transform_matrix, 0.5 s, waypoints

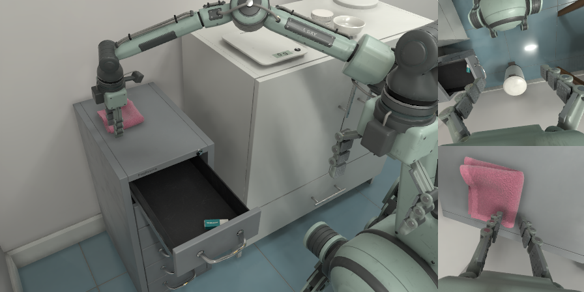R 577 -684 646, 0 -25 -97, 1 97 -25, 38. L 407 -4 870, 0 0 -100, 0 100 0, 116. Camera 809 192 1283, -43 -64 -63, -84 54 2
right matrix: -1.000 0.012 -0.003 0.577 0.012 0.969 -0.247 -0.684 0.000 -0.247 -0.969 0.646; gripper: 0.038
left matrix: -1.000 0.000 0.001 0.407 0.000 1.000 -0.002 -0.004 -0.001 -0.002 -1.000 0.870; gripper: 0.116

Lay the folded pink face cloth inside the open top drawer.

right matrix: -1.000 0.012 -0.007 0.577 0.013 0.968 -0.249 -0.694 0.003 -0.249 -0.969 0.644; gripper: 0.001
left matrix: -1.000 0.000 -0.001 0.407 0.000 1.000 -0.001 -0.004 0.001 -0.001 -1.000 0.870
